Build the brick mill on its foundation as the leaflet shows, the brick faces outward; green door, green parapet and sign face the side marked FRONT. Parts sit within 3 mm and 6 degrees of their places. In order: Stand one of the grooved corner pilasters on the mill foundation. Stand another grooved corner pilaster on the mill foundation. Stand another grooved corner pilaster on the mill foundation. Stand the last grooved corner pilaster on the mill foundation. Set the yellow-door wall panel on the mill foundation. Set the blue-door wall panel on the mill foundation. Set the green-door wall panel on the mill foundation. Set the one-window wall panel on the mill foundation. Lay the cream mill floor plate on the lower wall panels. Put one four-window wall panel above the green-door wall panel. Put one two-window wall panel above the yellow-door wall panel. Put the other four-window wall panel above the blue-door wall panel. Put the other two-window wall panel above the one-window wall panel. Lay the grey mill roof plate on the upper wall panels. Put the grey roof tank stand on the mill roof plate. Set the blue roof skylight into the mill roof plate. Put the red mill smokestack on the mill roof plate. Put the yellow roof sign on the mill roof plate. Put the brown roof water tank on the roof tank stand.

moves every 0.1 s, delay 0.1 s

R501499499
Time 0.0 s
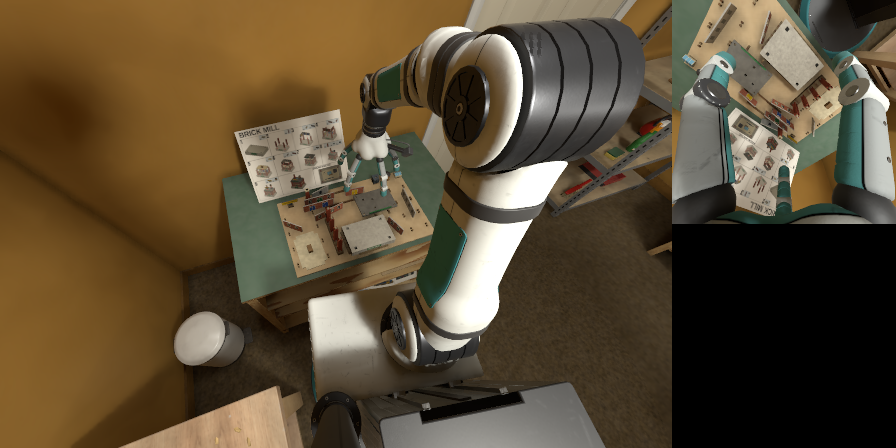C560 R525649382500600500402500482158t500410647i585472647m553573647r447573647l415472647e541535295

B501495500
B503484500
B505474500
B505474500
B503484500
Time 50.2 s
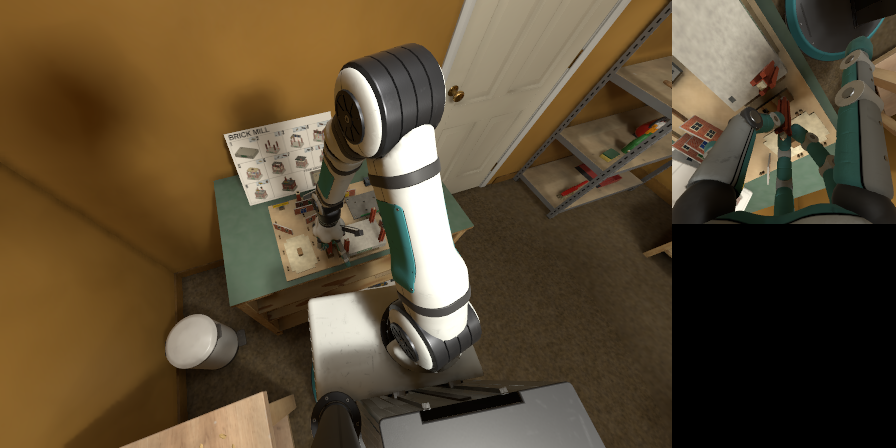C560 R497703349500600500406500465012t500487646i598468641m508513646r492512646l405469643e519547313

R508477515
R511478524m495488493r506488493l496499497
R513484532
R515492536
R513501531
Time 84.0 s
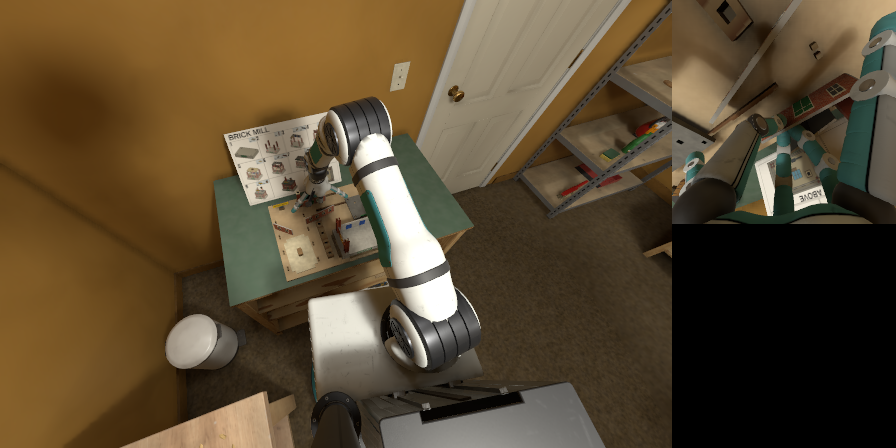C560 R481721409494599514465485592003t500492647i611464631m507508647r494508647l390465632e513580341

Rt500509495i494502505l506502505
Ri494502505l506502505
Ri494502505l506502505
Ri494502505l506502504
R501497499i497501502l507502504
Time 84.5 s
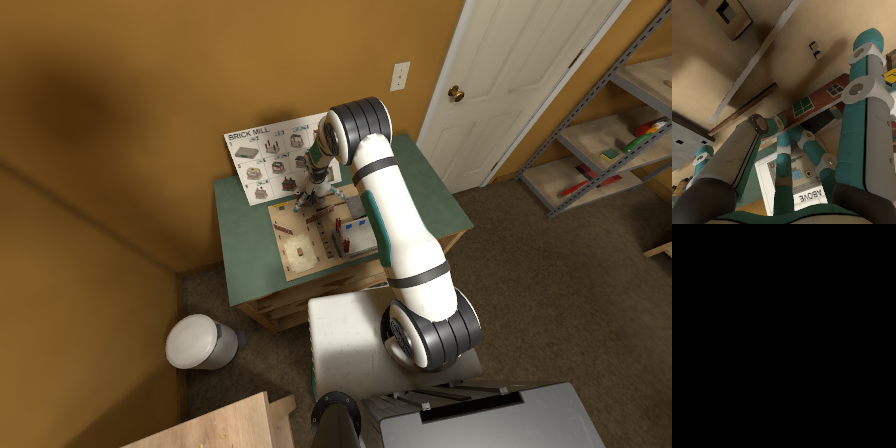C560 R481721409494599514465485592003t500492647i601467639m507508647r494508647l399468639e513580341

R501493499
R501486499i499500501l506502504
R501479499i497501502l506502503
R501472499
R501466500i499501501r505493496
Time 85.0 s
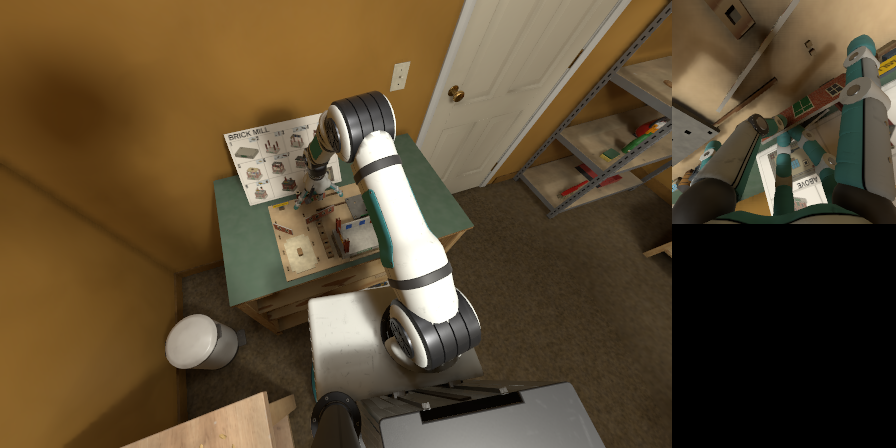C560 R481712409494599514465485592003t500492647i598468641m507508647r494508647l409471644e514574338

R503465498i499500500l502500501
R505466495
R510470490499500500500i500500499m494494495
R517474483i497501501
R525479477498500499500i495502502
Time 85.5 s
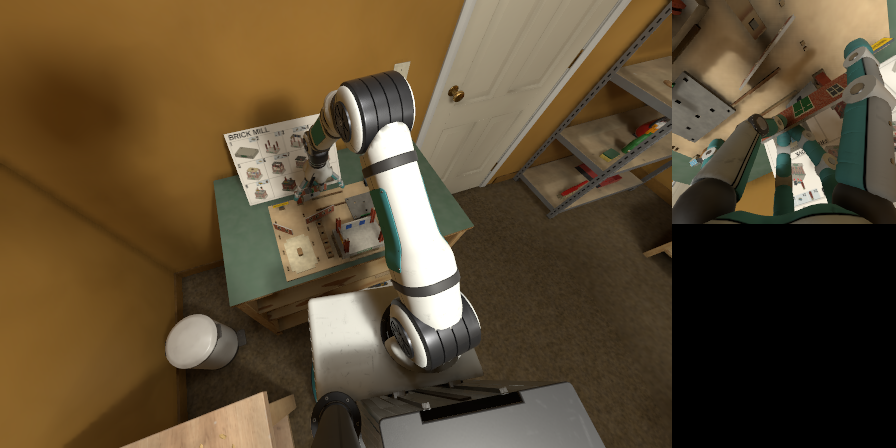C560 R485696405494599514465485593003t500492647i596469642m507508647r494508648l410471645e519562330

R531483471497500499500i494502503m495494496
R534487467497500499500
R534487466497500499500
R534487466497500499500
R535487466497500499500
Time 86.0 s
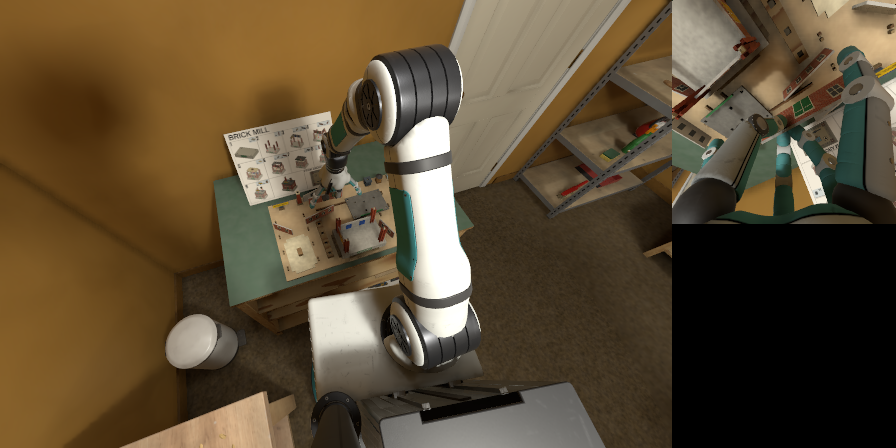C560 R502689389496599509465490593003t500492647i590471645m507508647r494508648l411471645e528549320

R535489466497500499500
R535490466497500499500
R535493465497500498500
R535495465497500498500
R535497466497500499500
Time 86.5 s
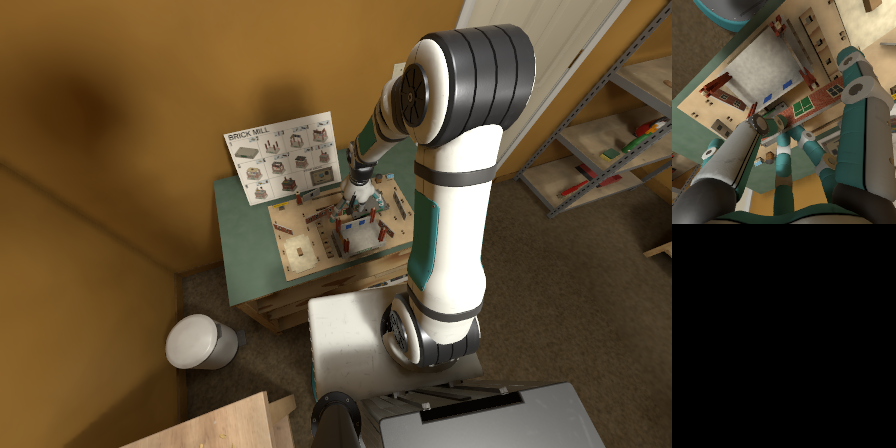C560 R521685371498600505464495593003t500492647i590471645m507508647r494508648l411471645e537541309

R534499467497500499500
R529502471497500499500
R522505478497500499500
R514506486
R507506493
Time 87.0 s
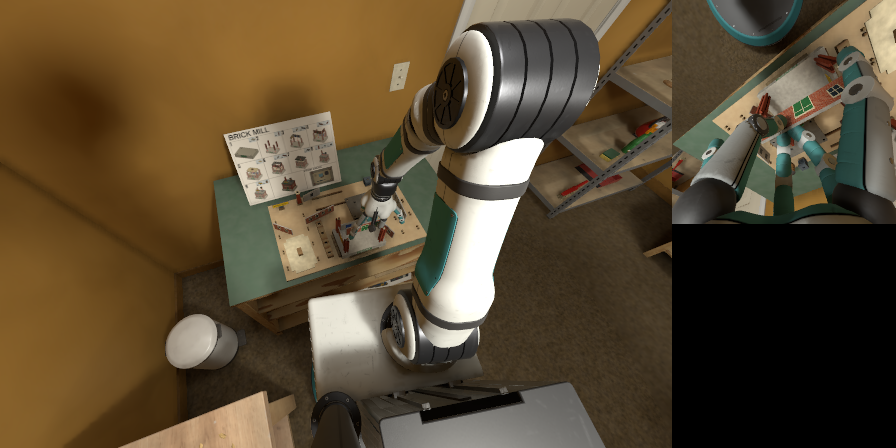C560 R535686359499600500464499593003t500492647i590471645m507508647r494508648l411471645e542538304

R503505497
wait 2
R501499499
hold
R501500499501500500500
R501500499502499501500
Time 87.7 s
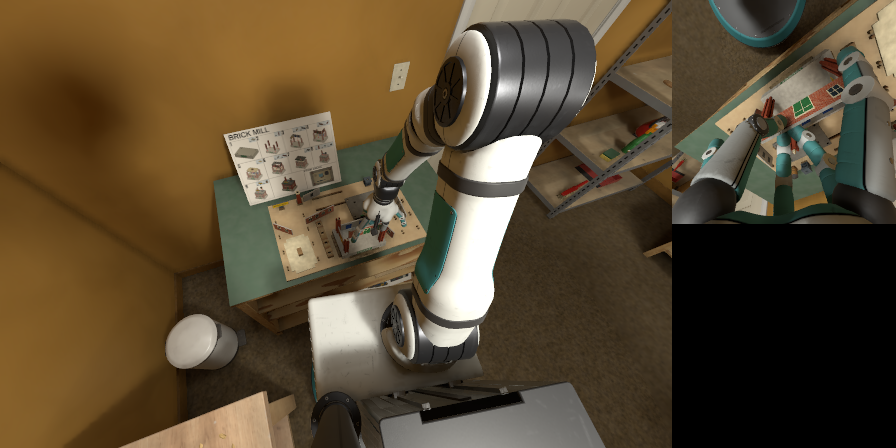C560 R535688358500600500464500593003t500492647i590471645m507508647r494508648l411471645e542538305

R501501499502498501500i499501501m494494495r505494496
R502501499502498501500
R501502499502499501500
R501502499
R501503499
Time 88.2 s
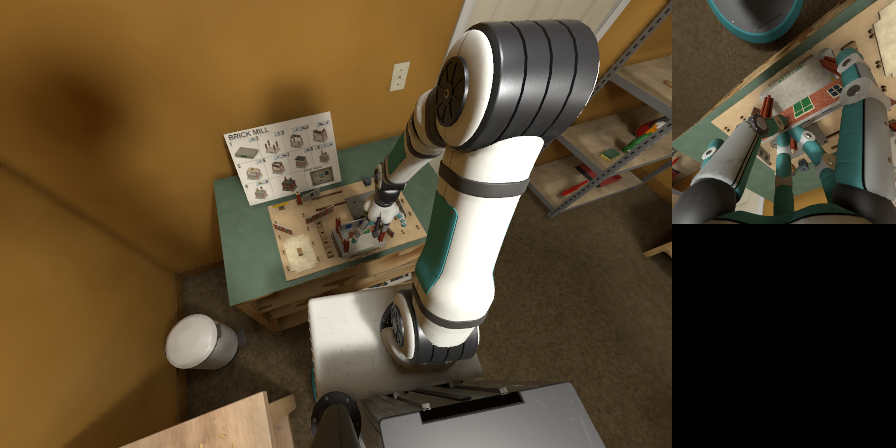C560 R535689358498600504462496593003t500492647i589471645m507508646r494508648l411471645e542538305

R501503499
R501504499
R501504499
R501504499
R501504499
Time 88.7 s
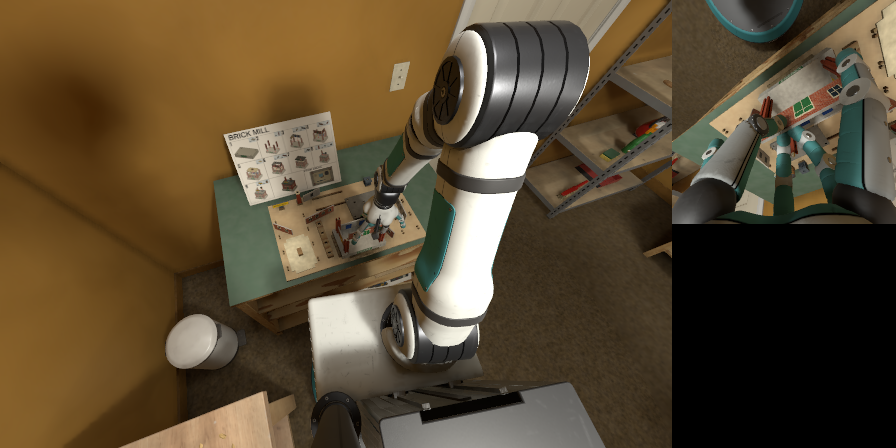C560 R535691358498600504462496593003t500492647i589471645m507508646r494508648l411471645e542539307

R501505499
R501505499
R501504499
R500502499
R500501499
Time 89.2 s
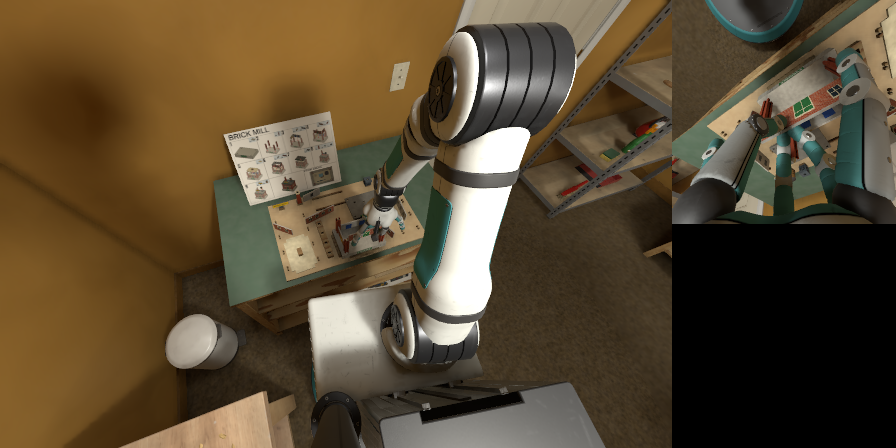C560 R535694358498600504462496593003t500492647i589471645m507508646r494508648l411471645e542541310

R501500499
hold
hold
hold
R501502499
R501505499
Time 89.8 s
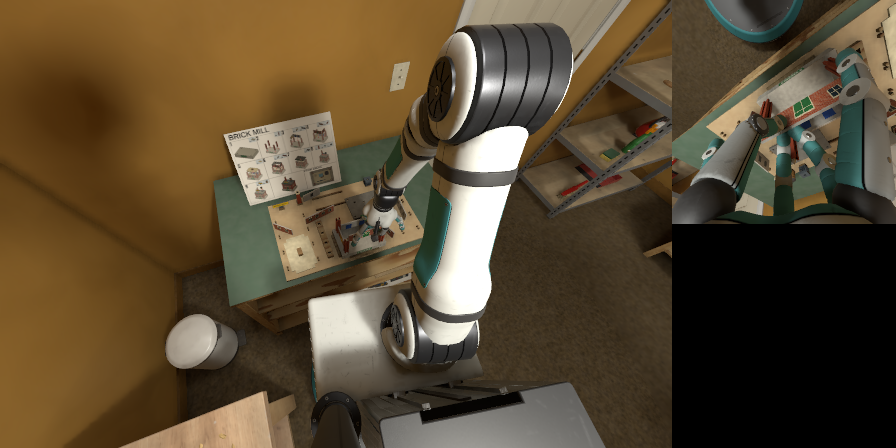C560 R535695358498600504462496593003t500492647i589471645m507508646r494508648l411471645e541541311

R501509499
R501513499
R500518499
R500521499
R501521499
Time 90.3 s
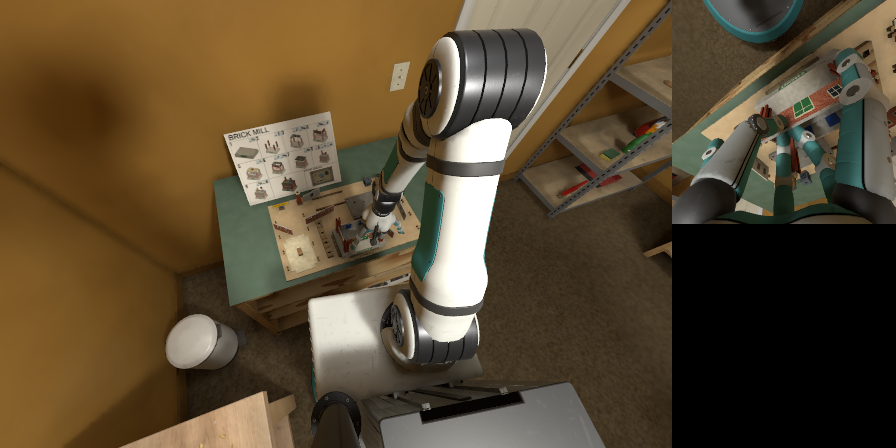C560 R535703358498600503462496593003t500492647i589471645m506508646r494508648l411471645e541546318

R501520499501500499500
R501518499
R500516499
R501511499
R501507499
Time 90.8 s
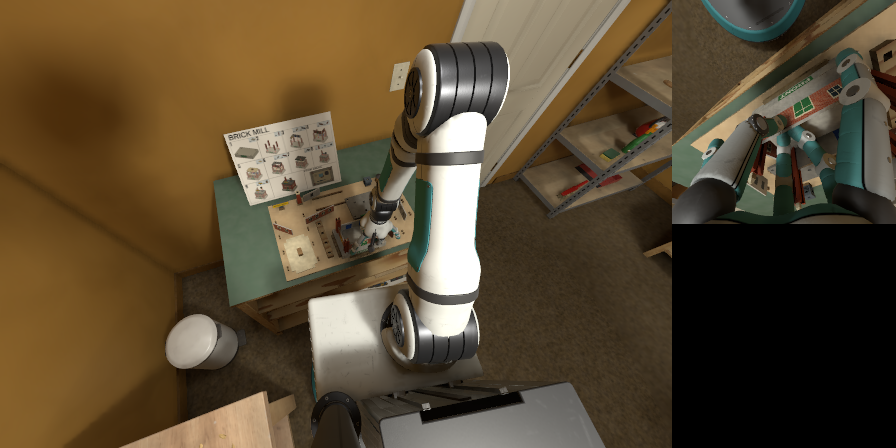C560 R535712358499600504462496592003t500492647i589471645m506508646r494508648l411471645e539552326

R501504499
hold
hold
Rt500507496m496495497r504496497
R501499500t500502499m499498499r501499499
Rt500499500m500501500r500501500
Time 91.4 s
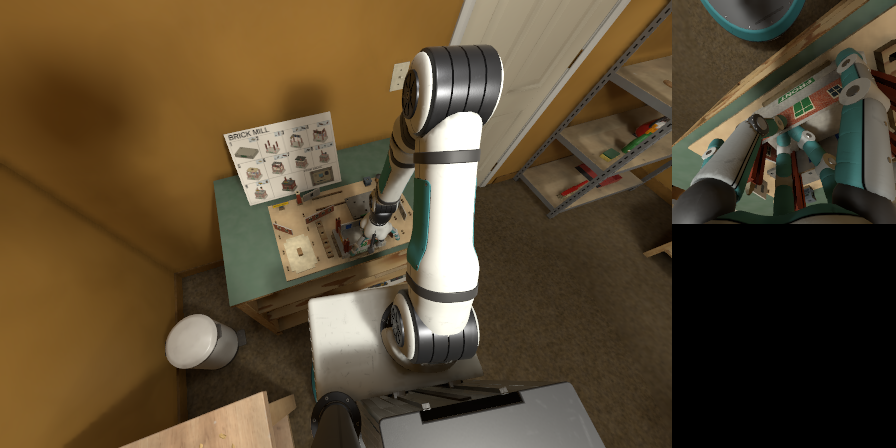C560 R535713358499600504462496592003t500492647i589471645m507509647r494508648l411471645e539553327

hold
Rt500499500m500501500r499500500
R501499499m501501500r499501500
R501496499t500497499m502502499r498502499
R500491499t500492499i508497496m504505499r497505499l492498496
R500482499t500492499i513495492m504506500r497505499l487496492
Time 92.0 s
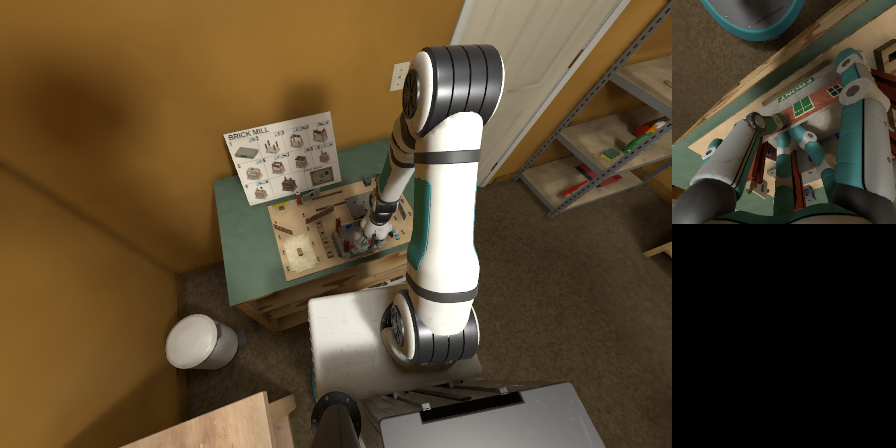C560 R535712358499600504462496592009t500489647i589471645m508511646r492510647l410471645e539552326

R499473500i513495492m503504501l487496492
R496466504500499500500t500498500i512496491m500501501l487496491
R492463508i512496491l489497492
R484468516499498500500l492497493
R476476524499497500500i506498495l495498496
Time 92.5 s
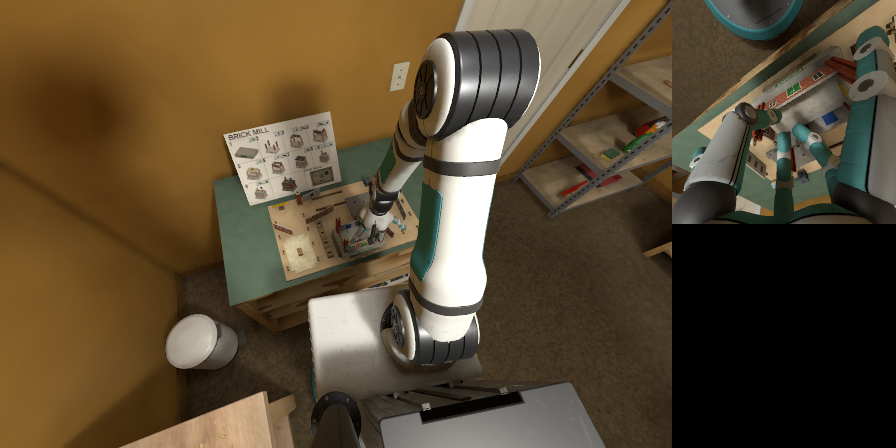C560 R532697361499600504461495592021t500482646i609464633m511515647r489514647l391465632e539543313

R469486532499496500500l498499498
R464495536499496500500l497499497
R462501538499496500500l499500499
R462504538500496500500
R463508537500496500500
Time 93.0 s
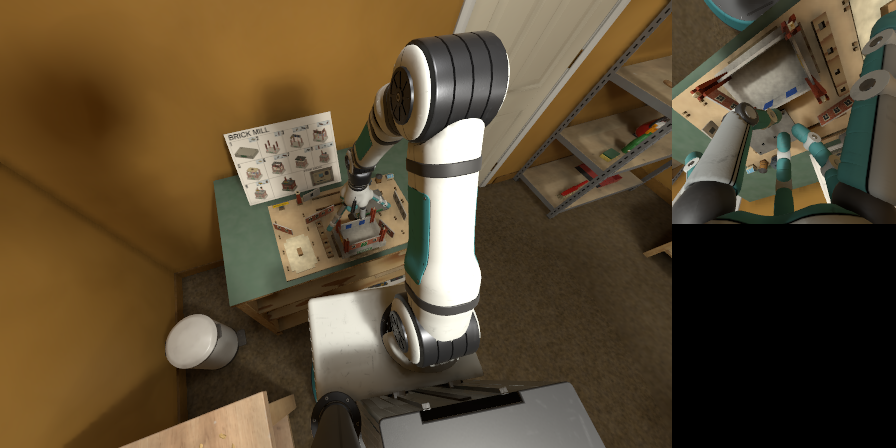C560 R514692378500600502455498589020t500482646i613463629m511515647r489515647l388463630e530549320

R464512536500496501500
R465516536500496501500
R465518536500496500500
R465519535500496500500
R465520535500496501500
